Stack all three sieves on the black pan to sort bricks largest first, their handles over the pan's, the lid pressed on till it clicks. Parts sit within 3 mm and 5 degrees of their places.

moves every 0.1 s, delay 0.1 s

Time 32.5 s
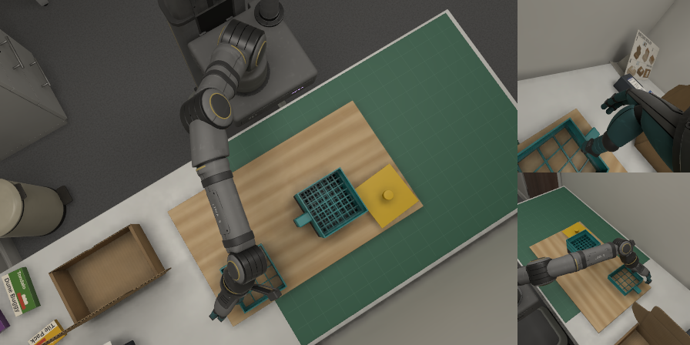C582 R482732205514598486428500431062t513502604i518576606m503577605e471685308

R489527501499513500500
R495520501
R499513500500502500500
R500508500
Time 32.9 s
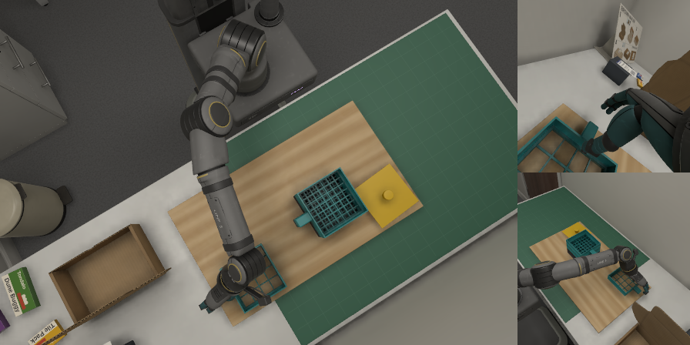C582 R477742206511598482416500446062t513502604i518576606m503577605e470689305

hold
hold
hold
R501506500t500503500i500498500m500497500
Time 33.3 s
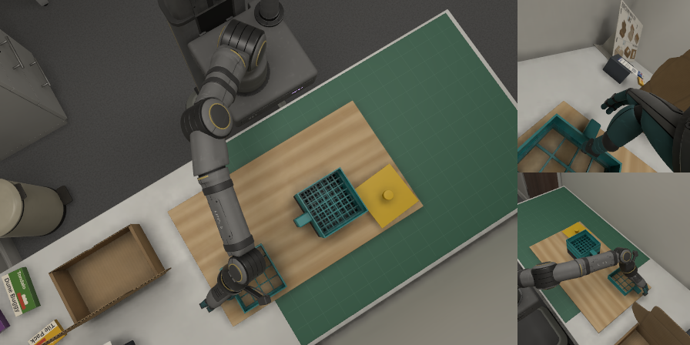C582 R477745206511598482415500447062t513502604i518576606m503577605e470690305

R501511500t500505500i500496500m500495500
R501516500t500505500m500495500e495509497
R500515500t500505500i500496500m500495500e494510497
R500513500t500505500i500496500m500495500
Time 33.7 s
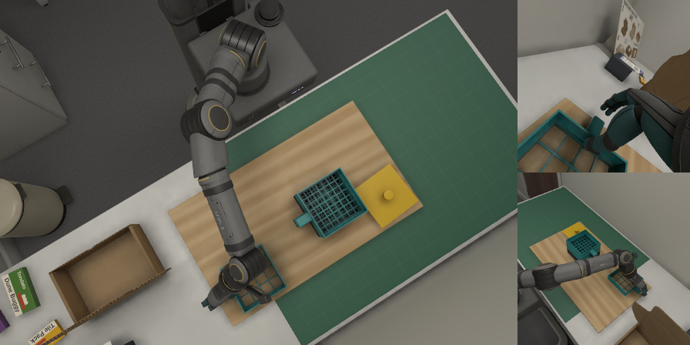C582 R477748206511598482415500447054t513506604i518573606m503572605e470691305

R500509500t500505500i500496500m500495500
Rt500504500i500496500m500495500
Rt500504500i500496500m500495500
Rt500504500i500495500m500495500
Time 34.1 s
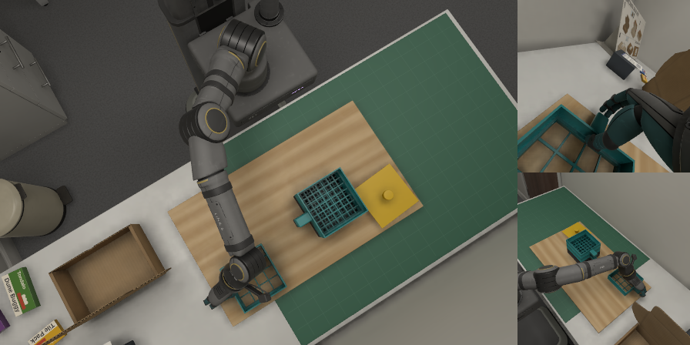C582 R477751206511598482415500447043t513511604i518568606m503566605e469694304

R500500500t500504500i500495500m500495500
Rt500499500i500494500m500499500
Ri500494500
Rt500504499i500498499m500498499
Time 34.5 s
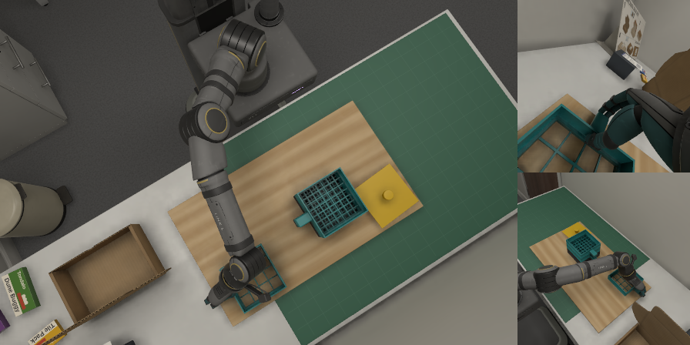C582 R477751206511598482415500447039t513511605i518563606m503563606e469694304

Rt500512499i500496499m500496499
Rt501518497i500492498m500494499
R500498500t501518497i500490498
R500491501i500489498m500493498
R502480502t501517497
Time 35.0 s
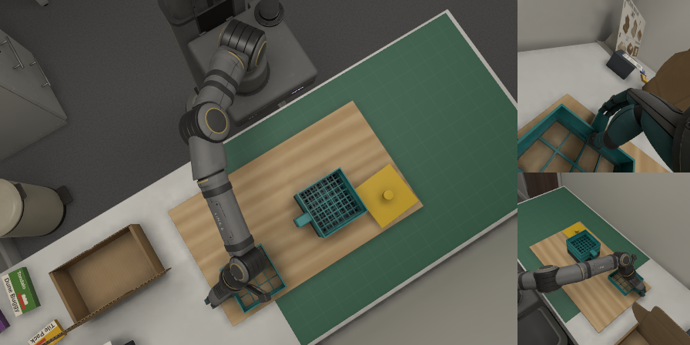C582 R477751206511598482415500447036t513514604i518562605m503562605e469694304

R507464507
R514451514
R524447524501500501500
R533450533501500502500
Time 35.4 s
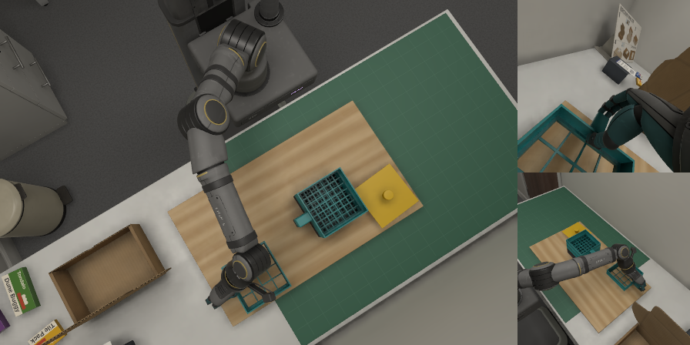C582 R480738209511598482415500447036t513513604i518562605m503562605e469688306

R541458539
R545464543501500502500
R547470546
R548473548502500502500
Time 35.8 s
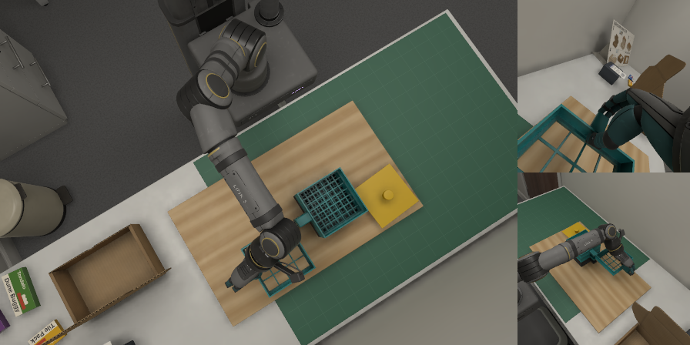C582 R494724223508598482415498447036t513513604i518562605m503562605e471676314

R549476548502500502500
R549478548502500502500
R549482548502500502500
R548488547
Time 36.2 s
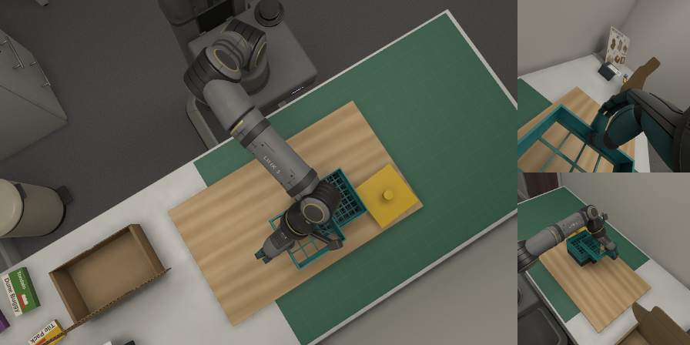C582 R511715240506598483416496446036t513513604i518562605m503562605e476668321

R541498540502500501500
R532506530
R520511518
R510512509
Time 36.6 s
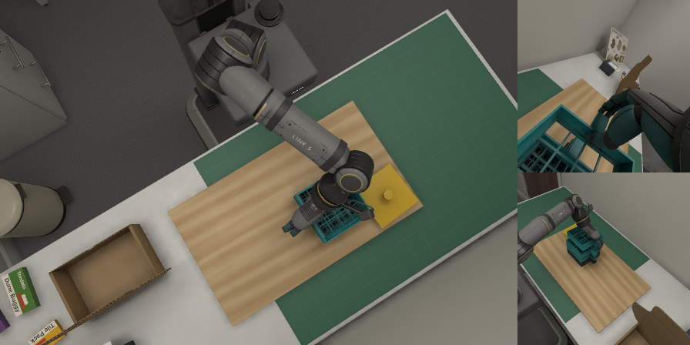C582 R525715253504599485416496446036t513513604i518562605m503562605e481664325

R503510503
R500506500
R500503500
hold
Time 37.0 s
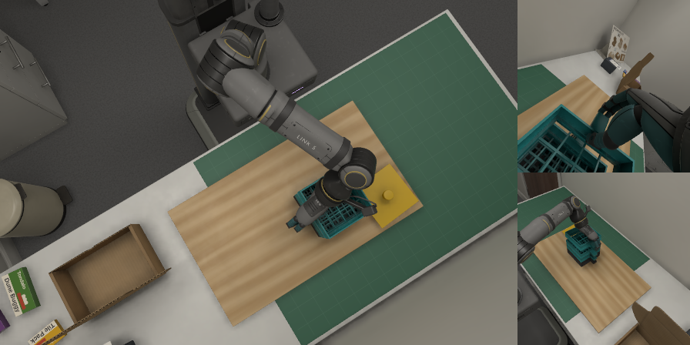C582 R527718255505599485416496446036t513513604i518562605m503562605e482664324

hold
hold
R499504499501500500500
R499509499
R500511499
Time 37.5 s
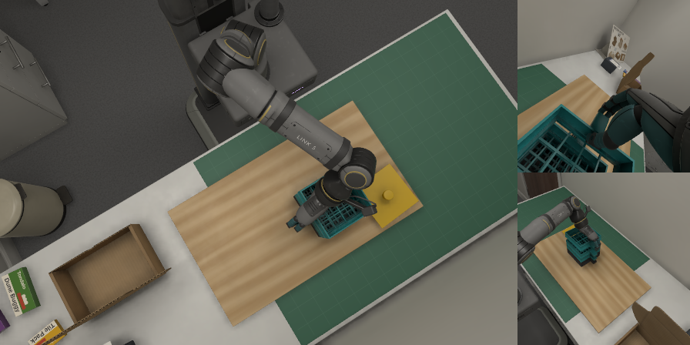C582 R527719255505599485416496446036t513513604i518562605m503562605e482665324

R500509500
R501505501
R502503501501500499500
R502503500502500498500
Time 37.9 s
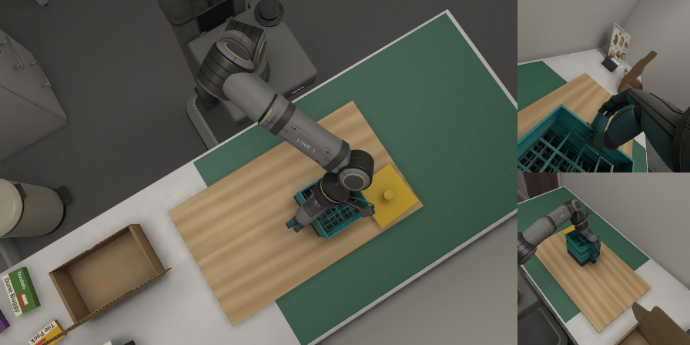C582 R527722255504599486416496446036t513513604i518562605m503562605e482665323

R501505499502500496500
R500505498502500496500
R499503497502500497500
R500501497501500498500
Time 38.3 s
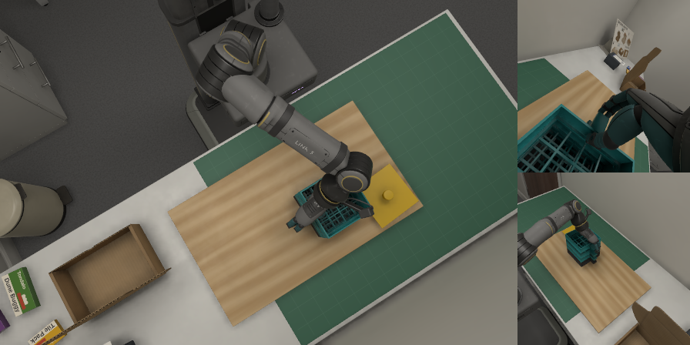C582 R527724255508599488416500446036t513513604i518562605m503562605e481666322

R500501497
R499502498499500498500
R499503499497500498500
R498504500496500497500
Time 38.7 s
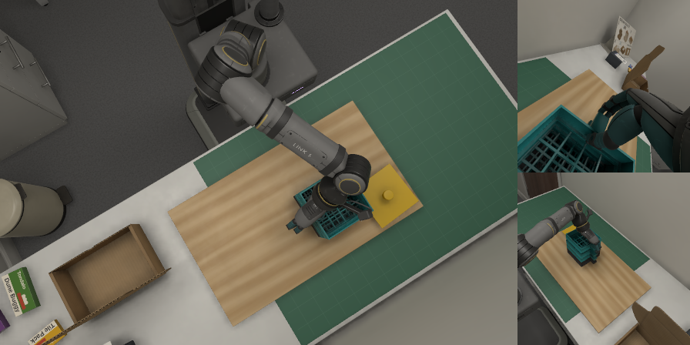C582 R527724254510599489416502446036t513513604i518561605m503562605e481666321

R499504502496500498500
R499503502
R499501502
Rt503518497i499490498m501493499
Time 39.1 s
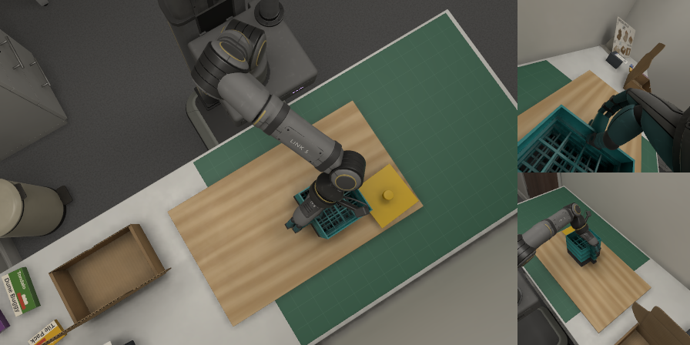C582 R527726254512598484416502446036t513513604i518561605m503562605e480665323

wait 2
Rt501514498i499492499m500495499
Rt500505500i500497500m500498500
R500499500t500499500i500501500m500501500
R500497500t500499500m500501500
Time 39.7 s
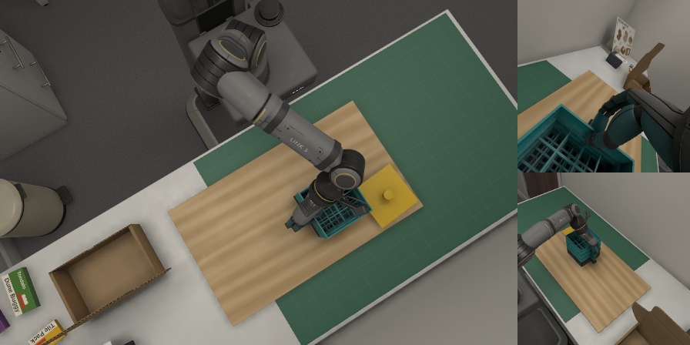C582 R527726255512598484416502446037t513512605i518562606m504562606e479665324

R500491500t500499500i500502500m500502500
R501483500500499500500t500498500i500502500m500503500
R510473500501494500500t500495500i500507500m500507500
R521468502502486501500t500496500
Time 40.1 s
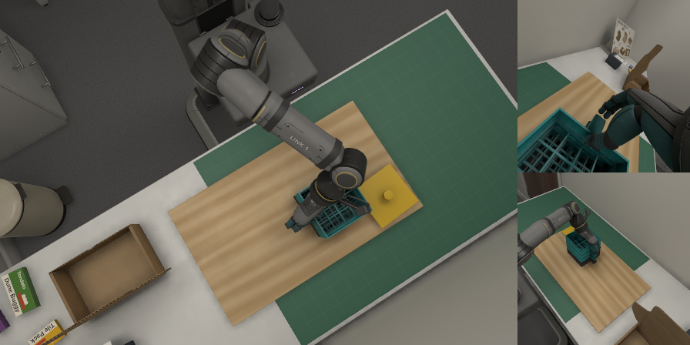C582 R527722255512598484416502446042t513510605i518565606m504565606e479664324

R534476504503479503500t500498500
R542490506503473504500
R547503507503471504500
R549509508502470504500t499501500
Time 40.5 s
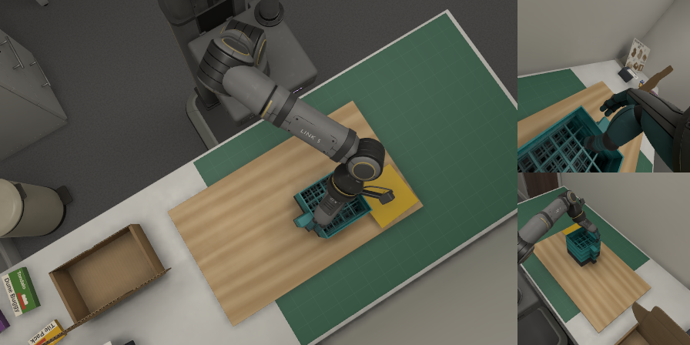C582 R539715257512599491433501426050t513507605i518570606m504570606e482664324

R550512510502470504500
R551515512502470504500
R552517514502471504500
R552519515501471504500
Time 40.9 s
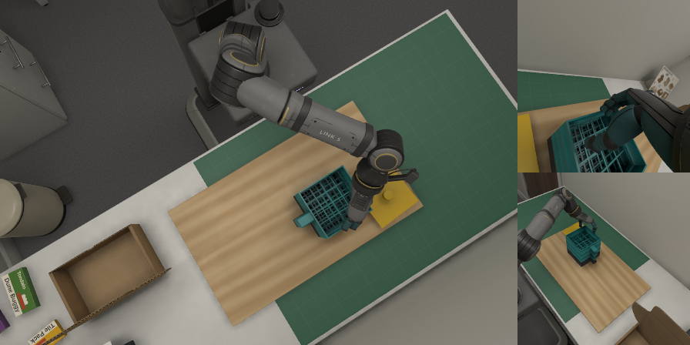C582 R557720261508600498464501407049t512508605i518570606m504570606e487668320

R552522517500472504500
R553532519501472504500
R549534519500473503500
R543538518500476503500
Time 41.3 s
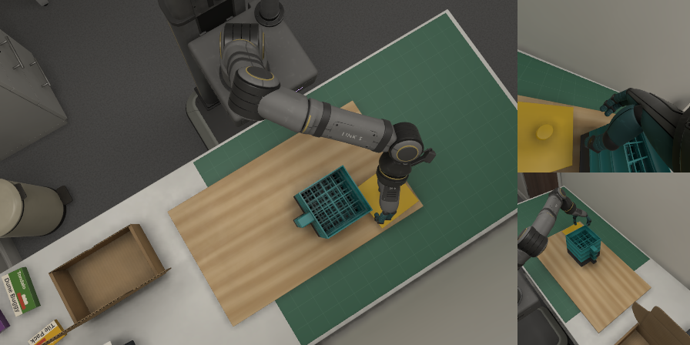C582 R576728267503600500498500400050t512508605i518570606m504571606e495673315

R532539514500482502500
R520537509500488501500
R510528505500494500500
R503519502
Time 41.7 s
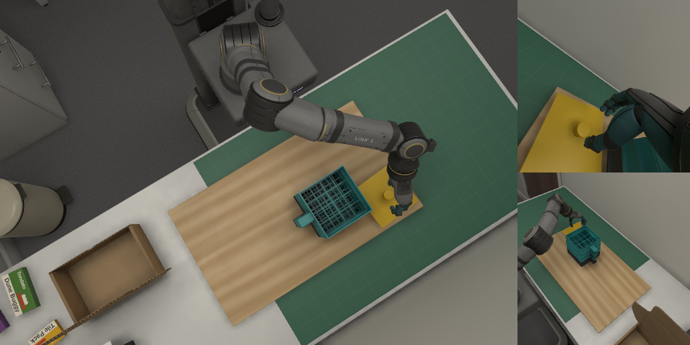C582 R586741272500600500520500402050t512508605i518570606m504571606e502679311

R501512501
R500506500
R500503499
R499501499
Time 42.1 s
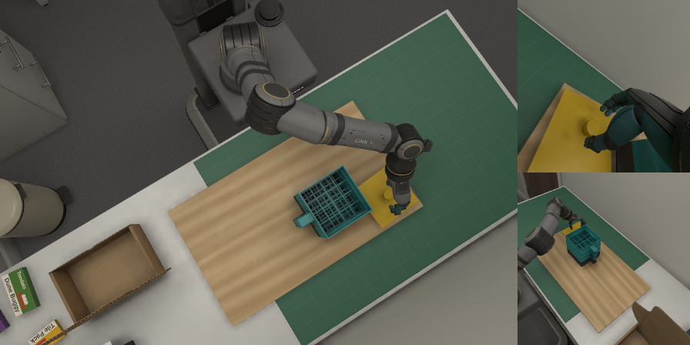C582 R587746273500600500521500402050t512508605i518570606m504571606e503681310

hold
hold
hold
R499505500t500504500i500495500m500495500
R499510500
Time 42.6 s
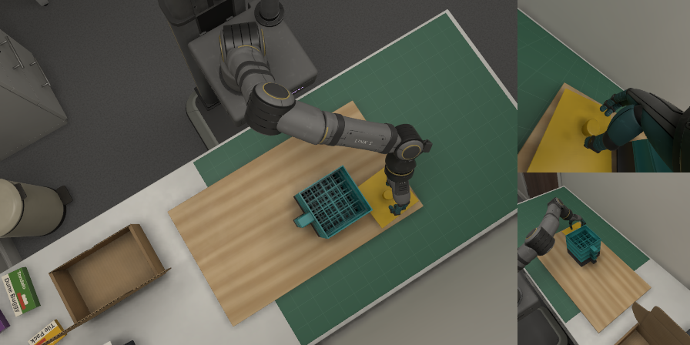C582 R587746272500600500521500402049t512508605i518570606m504571606e503681310

R499515500t500504500m500494500
R499515500t500504500i500495500m500494500
R500512500t500504500i500494500m500494500
R500508499t500504500m500494500
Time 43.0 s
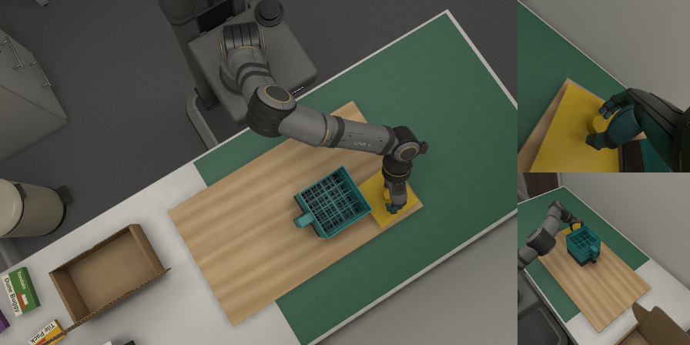C582 R587751273500600500520500402037t513513605i518564606m504563606e504683309

R500504499t500505500i500494500m500494500
Rt500505500i500494500m500494500
Rt500505500i500494500m500494500
R499500500t500505500i500494500m500494500
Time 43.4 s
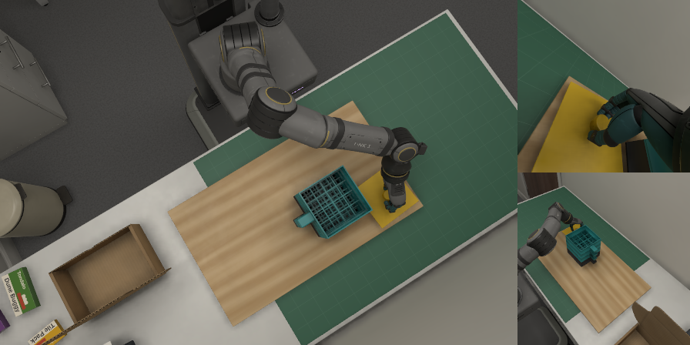C582 R587753272500600500521500402025t513518605i518556606m504556606e504684309

Rt500506500i500494500m500494500
Rt500506500i500494500m500493500
Rt500505499i500497499m500498499
Rt501511497i500493497m500497497
Rt501518494i499490495m500495496
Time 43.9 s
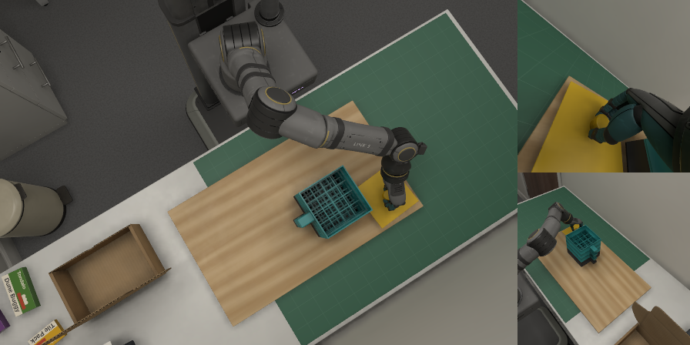C582 R587753272500600500521500402018t513521605i518552606m504551607e504684309

hold
Rt501517495i499489497m500493498
R500498500i499488496
R501490500
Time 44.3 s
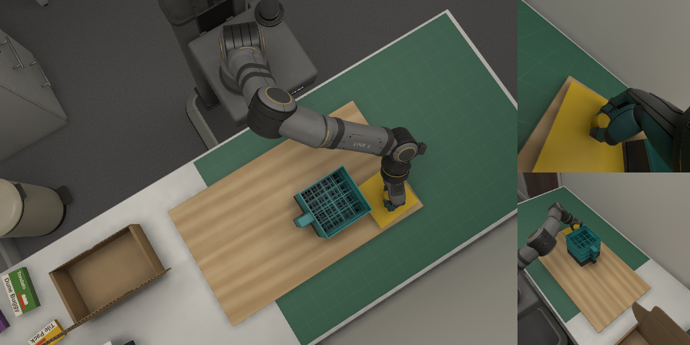C582 R587753272500600500521500402015t513523604i518552605m503551605e504684309

R501478500m501493497
R502459500
R501442500
R496431499499500500500
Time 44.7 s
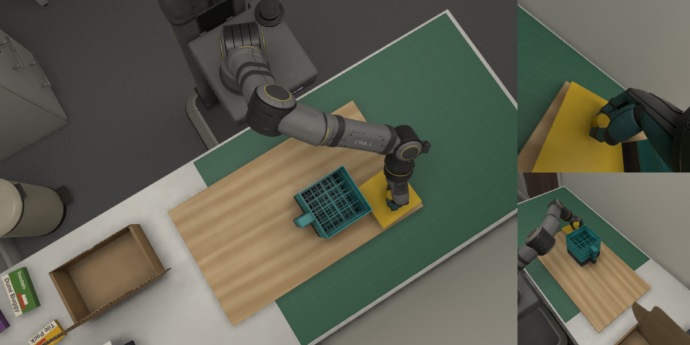C582 R587746272500600500521500402015t513523604i517551605m503551606e504682310

R489427498
R477430497498501501500
R464437495498502501500
R449451492497503501500
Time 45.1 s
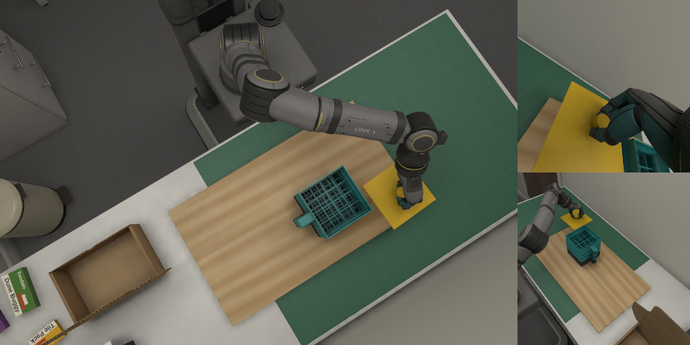C582 R584722272500600499520499402015t513523604i517551605m503551606e499674315

R438465490497503500500e450479520
R430479489497503501500e444484522
R429489490497503501500e444490522
R439503491497503501500e453495519
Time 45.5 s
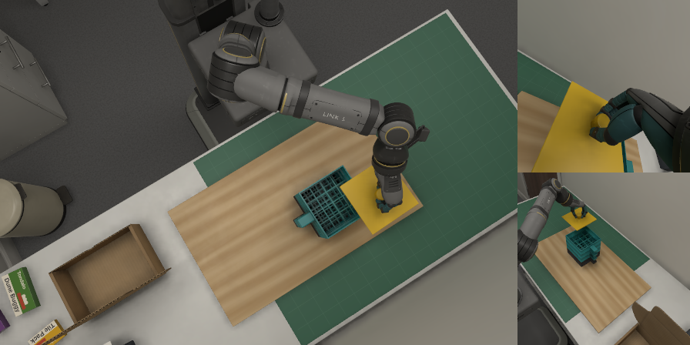C582 R564707269500600495517495402015t513523604i517551605m503551606e483666322

R453513493e464500514
R471518495499502501500e478502507
R486517497
R495512499
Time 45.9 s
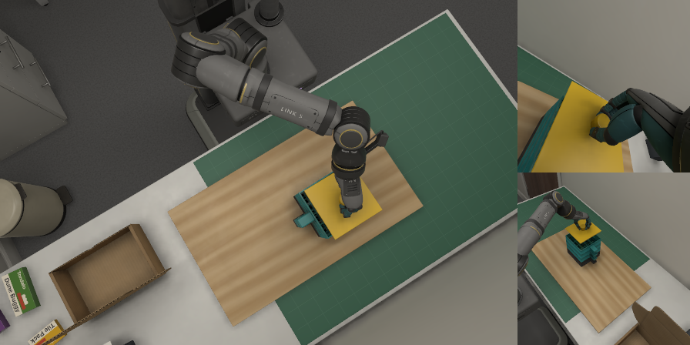C582 R546710266499600492515492401015t513523604i517551605m503551606e469665328

R499508499
hold
hold
hold
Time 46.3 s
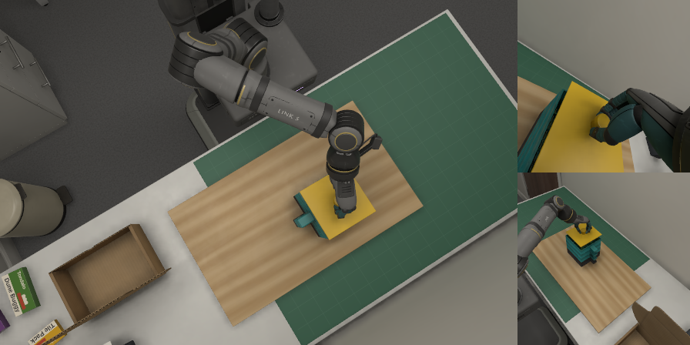C582 R545713266498600492514492401015t513523604i517551605m503551606e468665328

R500505500499499500500
R500510500498498500500
R500512500
R500508500499498499500
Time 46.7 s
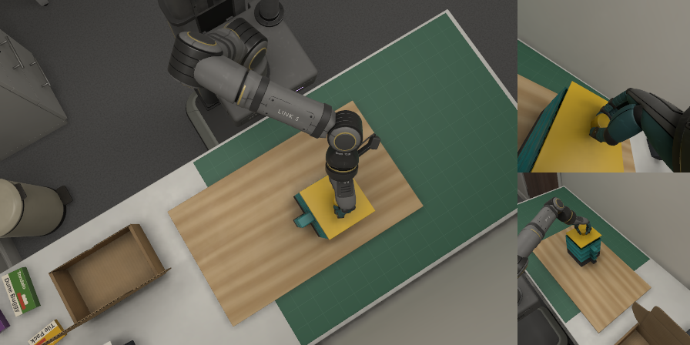C582 R545715266498599490515490402015t513523604i517551605m503551606e468665328

R501505501500499499500
R502502501t500516495
R502502501502500498500
R501502500503500496500
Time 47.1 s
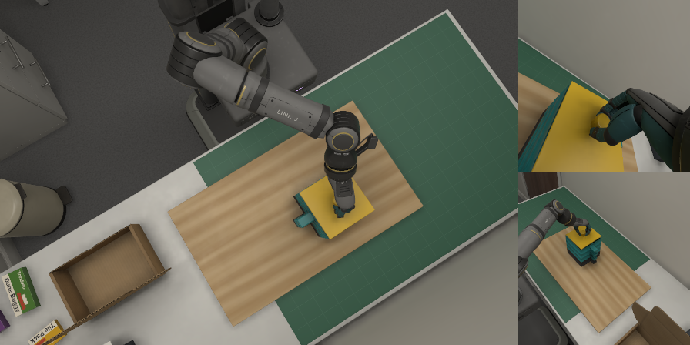C582 R546717266499599490516490402015t513523604i517551605m503551606e467665328

R498502500503500496500
R497501501502500497500
hold
R498500501
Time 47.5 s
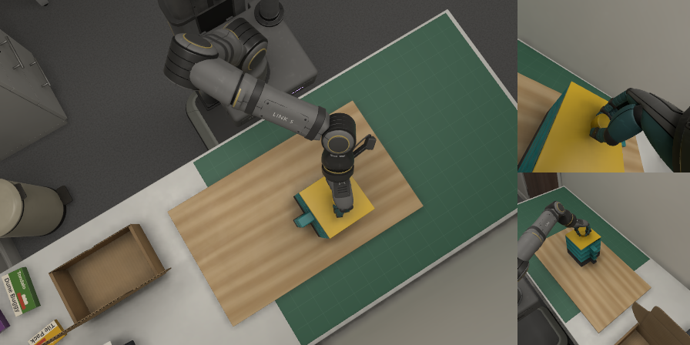C582 R545718267504600493516492402015t512523604i517551605m503551606e466666328

R499501500502500501500
R499503500503500502500
R500503498504500502500
R500503498504500502500
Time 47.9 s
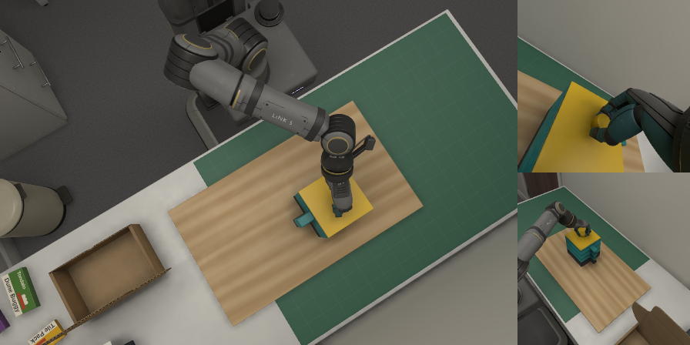C582 R545719267502600495516495401015t513523604i517551605m503551606e465666327

R500502498
R501501498
hold
hold
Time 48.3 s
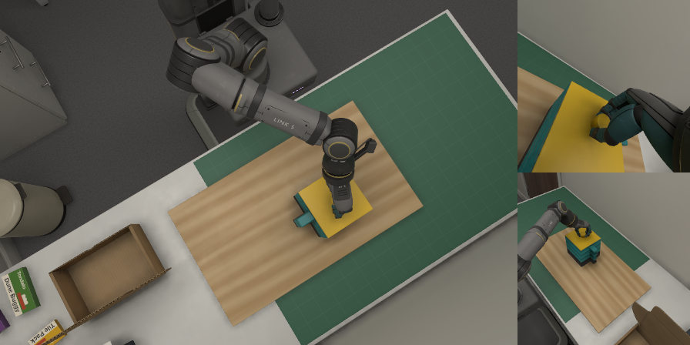C582 R545719266501600498516498401015t512523604i517551605m503550606e467667326

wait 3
R500501499
hold
hold
R500502499
R500504499
R500506499e499503497
R500508499e499503496
R500510499
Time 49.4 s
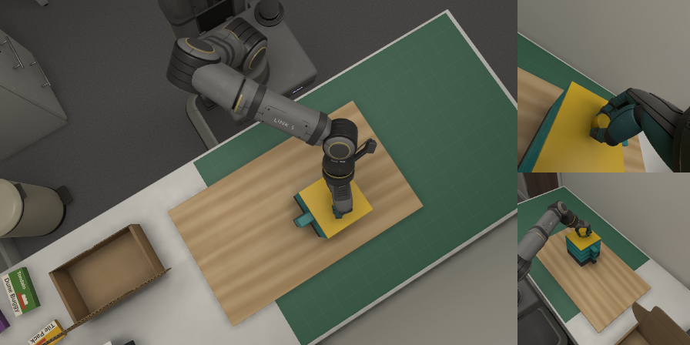C582 R545720266501600498516498401015t512523604i517551605m503550605e467667326

R500512499
R500513499t502517495
R500513499
hold
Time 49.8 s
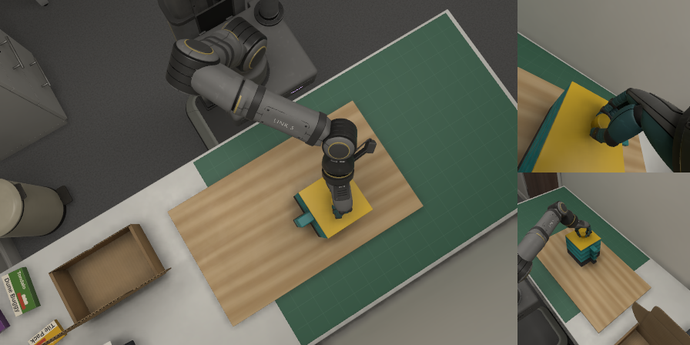C582 R545720266502600498516498401015t512523604i517551605m504550605e467667325

hold
R500509499t501513497i500492497m500495498
R500505499t500504499i500497499m500498499
R500503499t500499500i500501500m500501500
R500502499t500498500i500501500
R500501499t500498500i500502500m500502500
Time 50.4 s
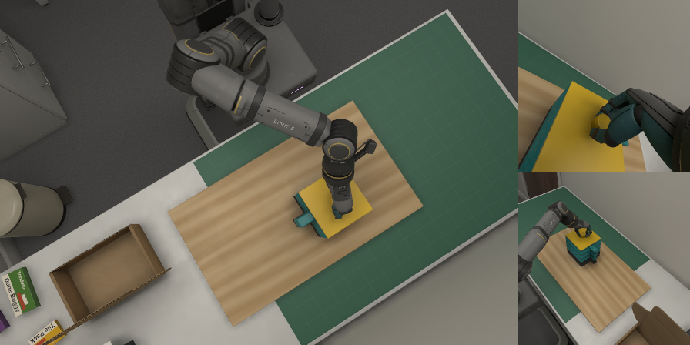C582 R545720266501600499516498401016t512522604i517551605m503551605e467667325

R500500499t500497500i500503500m500503500
Rt500494500i500508500m500508500
R500499500t500487500i500514500m500514500
Rt500480500i500517500m500517500
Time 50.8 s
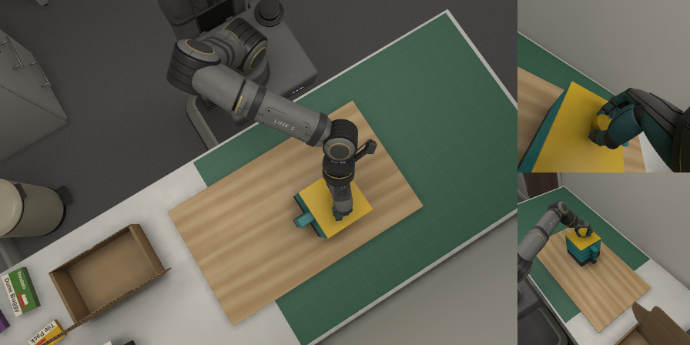C582 R545720266501600498516498401026t512518603i517557605m503557605e467667325

R500497500t500478500i500518500m500518500
R500490499t500488500i500513500m500513500
R499481500t500498500m500508500
R496466504e497498506
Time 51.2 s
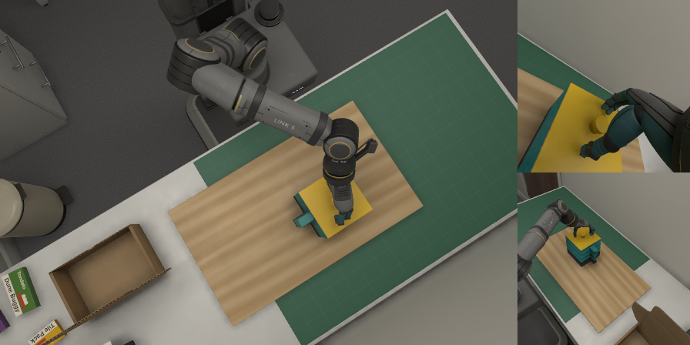C582 R545718266501600498516498401067t512497604i517577605m503577605e467667325

R493456510e493497509
R488456516e489497512
R485465521e486497514
R486478519e487499512
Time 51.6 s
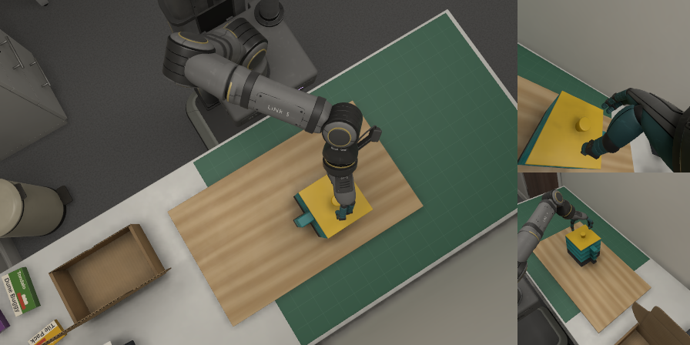C582 R542704270501600498516498401066t512500604i517578605m503579605e465666328

R490487514e490500508
R494493508
R497497504
hold
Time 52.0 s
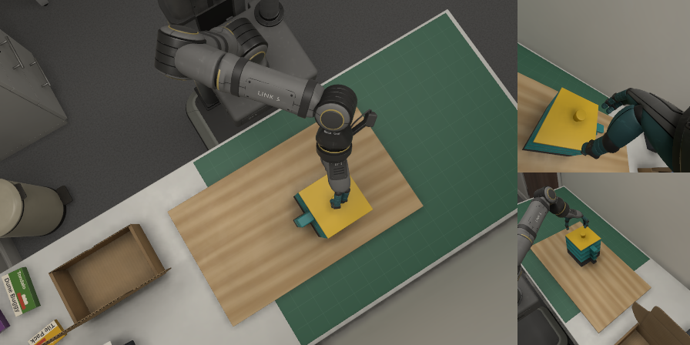C582 R539699275501600498516498401066t512500604i517578605m503579605e460666332

R499500500
hold
hold
hold
